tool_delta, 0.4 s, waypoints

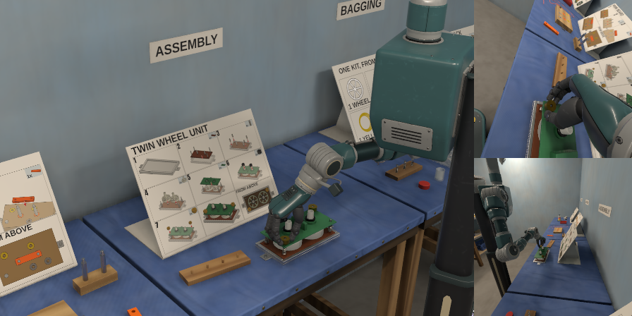R 130 915 1379, 0 100 0, -94 0 -34, 18, tips 15 30 124, 24 64 125, 6 63 126, -10 40 59, -21 40 53. Base. Camera 980, 0 45 89, 100 -1 0

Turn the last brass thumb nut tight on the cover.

R501500501500499505502t500498500i500501500m501502500r500500500l500500501 B500500500
